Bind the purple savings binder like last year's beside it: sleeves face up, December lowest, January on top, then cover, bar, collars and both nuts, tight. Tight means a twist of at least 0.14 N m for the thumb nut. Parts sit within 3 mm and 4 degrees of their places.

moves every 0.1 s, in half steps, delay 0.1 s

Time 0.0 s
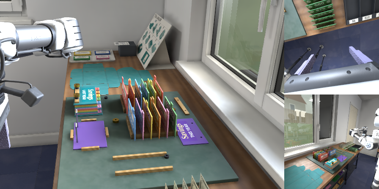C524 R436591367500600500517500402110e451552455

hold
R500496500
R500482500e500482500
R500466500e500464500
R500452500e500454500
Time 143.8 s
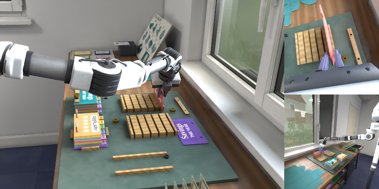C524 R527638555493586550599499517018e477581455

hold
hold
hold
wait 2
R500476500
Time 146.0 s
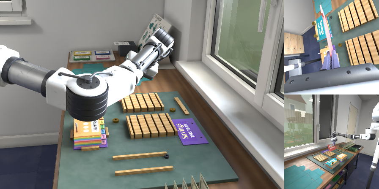C524 R488608509448575542585550515003e470579408

R446520447493500538500e474536470
R451526458493498538500e477540481
R455532462494498536500e478540486
R457532466494500536500e477542488
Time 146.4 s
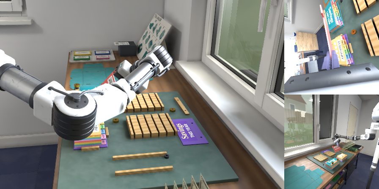C524 R476613499430560539568572512003e464587402

R459530467494500536500e475538487
R460530466494498536500e474538489
R462532467494498536500e474538489
R468534473494500532500
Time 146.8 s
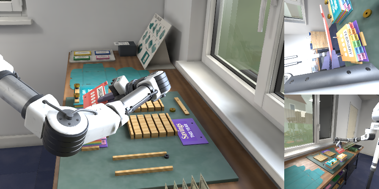C524 R467620491416540536546589508003e459596400

R478534479495500527500
R489534488496500521500
R495534497498500515500
R498520499499498509500
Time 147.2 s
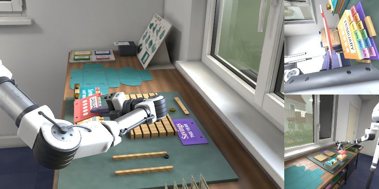C524 R463627487410524536528596505003e456602401

R500506500
hold
hold
hold
R500502500
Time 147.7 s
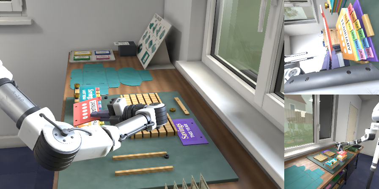C524 R463629487409522535525597505003e456603401

R500506500500502500500
R499508502
R499508502
R500510500
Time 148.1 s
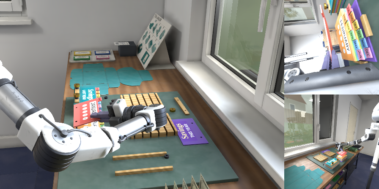C524 R462630487409522536525597505003e455604401

R500510500
R500510500
R500508500
R502506501
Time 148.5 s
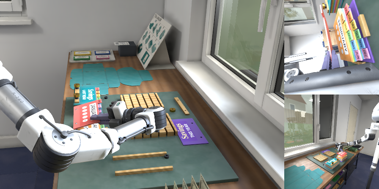C524 R462632487409522536525597505003e455605402

hold
hold
hold
R501512498499502497500e501496498
R501522498e500498500
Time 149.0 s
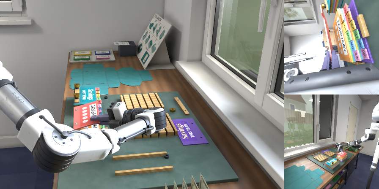C524 R462633487409522535525597505003e455604402

R500524500499500497500
R502520501
R502510501501500498500
hold
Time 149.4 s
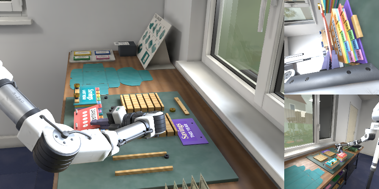C524 R462638487409524535527596504003e455605403

hold
R502500501499500497513
hold
R503500499500500500500
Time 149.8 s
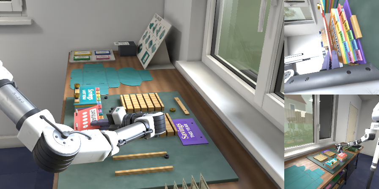C524 R462638487410524535528596504003e455605403

hold
hold
hold
R503498499
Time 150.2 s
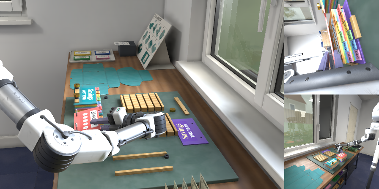C524 R463638487410524535527596504016e455605403

R520494491
R540488485501500498500
R549480486501500491500
R547474492502500482500
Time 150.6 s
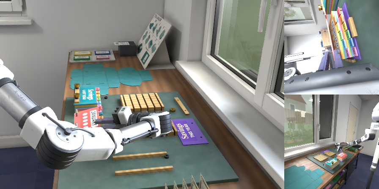C524 R470635485410527536530595505016e458602404

R535472501505500473500e516464489
R521472511507500467500e512462481
R517472515506502464500
R515472517507502462500
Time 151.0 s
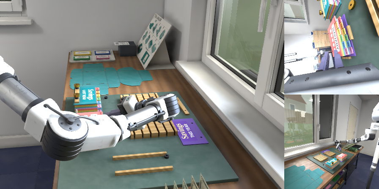C524 R476629486419545537552585508016e460595401

R518470516507500462500
R518470516506500464503
R519472514503500464500
R520474513502498463508e507464488
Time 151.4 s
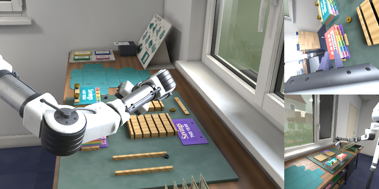C524 R480623490435565539573567512016e461589398

R522480507497496463500e509458489
R525486501492496464507e511456493
R525492497488494467500
R528498494484494469508
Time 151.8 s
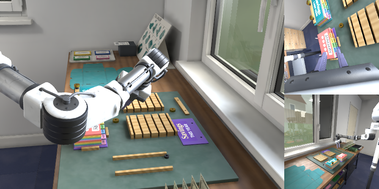C524 R485619490453582533588545512031e463580396

R529500492481494469500
R528500489480492468507
R528500489480492468500
R530500490481492469508
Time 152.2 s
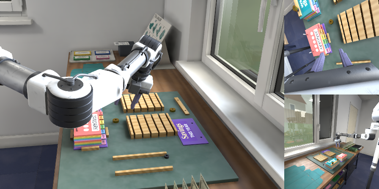C524 R491619488473595518596525512046e467571398

R530500490481494469500e510454506
R531498491481498469510
R535498493482510472500
R537502497485524479508
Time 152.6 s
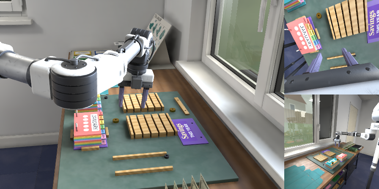C524 R499619486495600504599505510064e469562401

R539504501490542489500
R539506506495558497509
R541508509498570499500e511502524
R546508510500578500510e511498524
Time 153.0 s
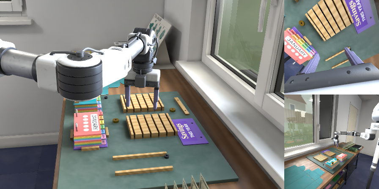C524 R507620487500600499595500469082e471561405

R546508510500580500500
R546508510500580500509
R545506511501580498500
R546508510501580498508e511504528
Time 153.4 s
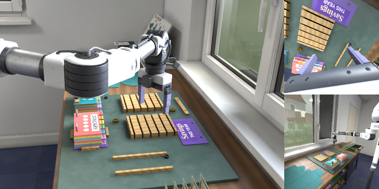C524 R518621490500600500560500420101e474563411

R549508509498580499500e511496531
R547508511498580499500
R546508510500580500500
R546506510500580500500
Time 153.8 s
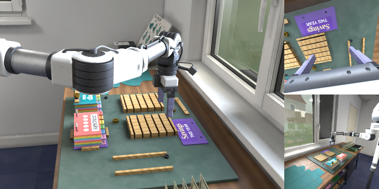C524 R528623492500600500503500400109e476563418

R546508510500580500500e510500537
R547508511499580497500
R547508511499580497500
R546510510500580500500
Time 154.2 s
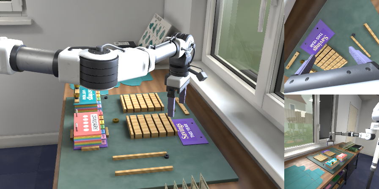C524 R538625494500600500445500416109e478564427

R544508509500578500500e507500542
R543508510498574499500e505498545
R540506508498566499500e503502544
R531510507501556498500e506504536
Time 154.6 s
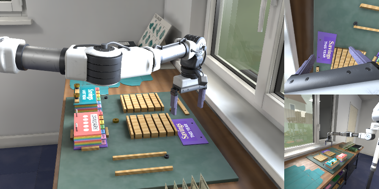C524 R548626496500600499409499458109e480565438

R524522503501542498500
R520536503500530500500
R512548503500520500500
R505556503498510499500
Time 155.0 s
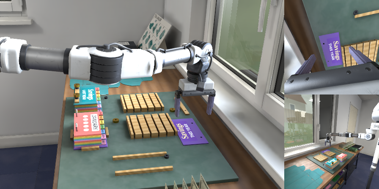C524 R552634496500600500401500483109e480569444

R502558501
R500556500
R501548498501500498500
R500540500
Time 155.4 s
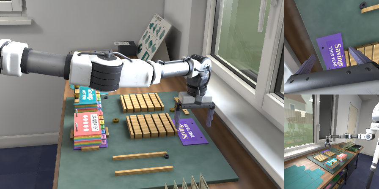C524 R552646497500600500401500484109e479575446

R500524500
hold
hold
hold
hold
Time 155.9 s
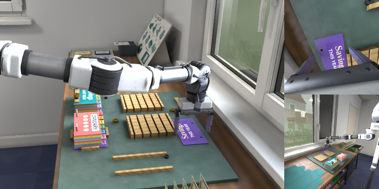C524 R552649497501600500401501484109e478576446

R503512499e500496507
R503522499502500501500
R503526499
R501524498
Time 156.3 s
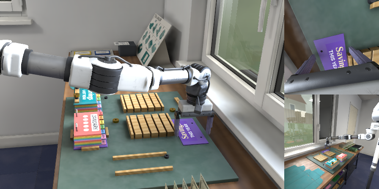C524 R553652496500600500401500484109e478577448

R500514500
hold
hold
R500502500499500502460
R500500500499500502460
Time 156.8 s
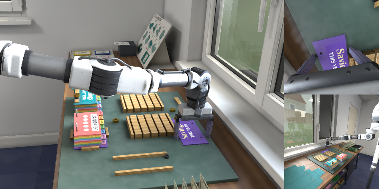C524 R553654496500600500401500484109e478578449

R500502500500500500460
hold
hold
R499500502499500502460
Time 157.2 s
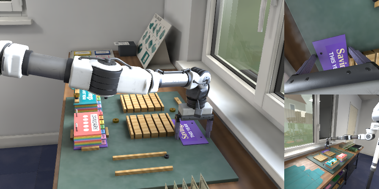C524 R553654496500600500401500484094e478578449

R499500502499500502490
R499502502500500500490
R498502499500500500490
hold
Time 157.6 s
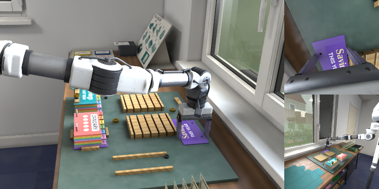C524 R553654496500600500401500484093e478578449

hold
hold
hold
R500476500
R500450500
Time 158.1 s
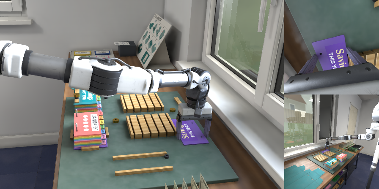C524 R553653496500600500401500484093e478577449

R500420500
R498404499500496500500
R487408501500486500500e507454469
R474424505502472501500e502460459
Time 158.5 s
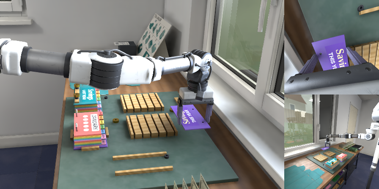C524 R552634497500600500402500480093e479569443

R456456506502454501500e501476453
R444484507500440500500
R433498510500430500500
R424500512502422501500
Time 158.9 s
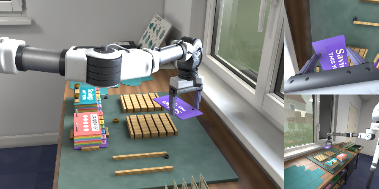C524 R540628498501600500420500441093e479566432

R423500511502420501500e493500458
R424500512502420501500e493498465
R424500512499420502500e494500472
R423502513499420502500e494496475
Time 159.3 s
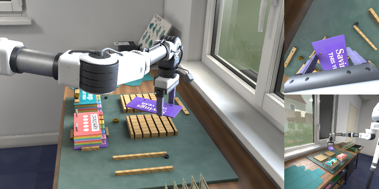C524 R523628501500600500468500405093e477566423

R423500513502420501500e495496478
R424500512502422501500e493500477
R425500510500422500500e497496486
R424500512499420502500e497496489
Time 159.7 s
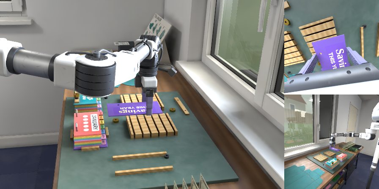C524 R506629504501600500528500404093e476565419

R424498512499420502500e498496492
R424498512500420500500e499496494
R424500512502420501500e499496497
R424500512501422503500
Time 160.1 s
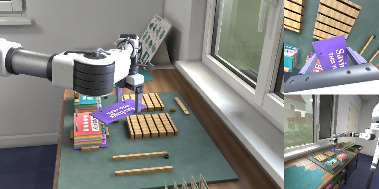C524 R489628506500600500578500438093e476565417

R425500510500424500500
R428500509500426500500
R437500510500434500500e504492509
R447500509499444502500
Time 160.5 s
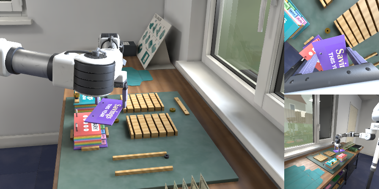C524 R474628509500600500599500488093e476564419

R455502507499458502500
R461506506500470500500
R464508506500480500500
R464510506500488500500
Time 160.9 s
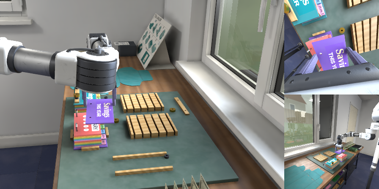C524 R465630510500600500599500514093e477564421

R466512505500494500500
R471512505
R483508504
hold
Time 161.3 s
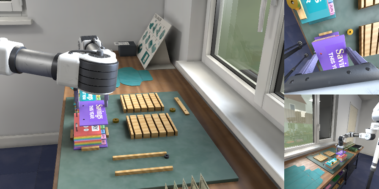C524 R459632511500600500599500517093e477566424

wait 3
R498500499
R494500499
R489500498
R488500500
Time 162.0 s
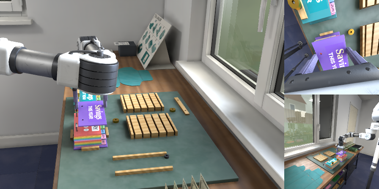C524 R458632511500600500599500516093e477567423

R488502500
R489502498e501496498
R489500498e501496498
R489500498e501498503
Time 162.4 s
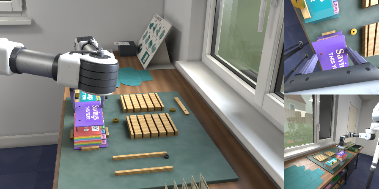C524 R455632511500600500599500516093e477566424

R489502498e501500503
R491502499
R493504500
R497508501
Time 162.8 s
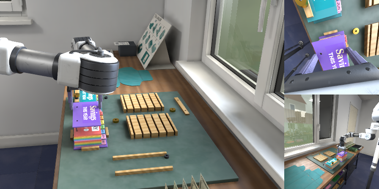C524 R453633510500600500599500516093e478567424

R500510500
R500512500
R500512500
R500510500
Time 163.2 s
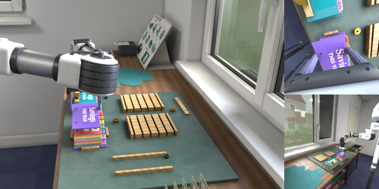C524 R453635511500600500599500516093e477568425

R500510500
R500510500
R500510500
R500510500
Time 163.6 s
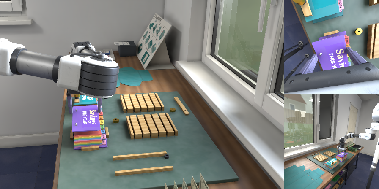C524 R453638511500600500599500516093e477569425

R500510500
R500510500
R500510500
R500510500
